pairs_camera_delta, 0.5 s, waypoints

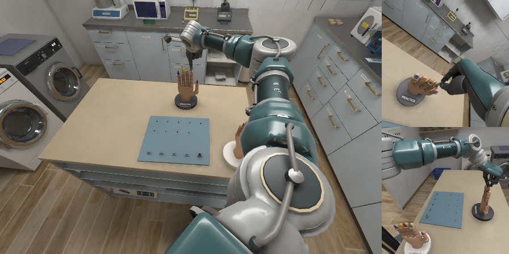R 3 -327 797, 1 56 83, 11 -83 55, 0, tips 16 41 124, 17 53 126, 7 45 63, -10 43 56, -22 42 50. Base. Camera 717, 0 -60 -80

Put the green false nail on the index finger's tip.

position x=+3 y=+6 z=+7 rotation rx=+2.4 ry=+0.4 rz=-0.2 thumb thumb_x=+2 thumb_y=+11 thumb_z=-4 index index_x=+1 index_y=-12 index_z=-4 middle middle_x=+0 middle_y=+0 middle_z=+0 ring ring_x=+0 ring_y=+0 ring_z=+0 little little_x=+0 little_y=+0 little_z=+0 | base forward=+0 left=+0 turn_left=+0.0
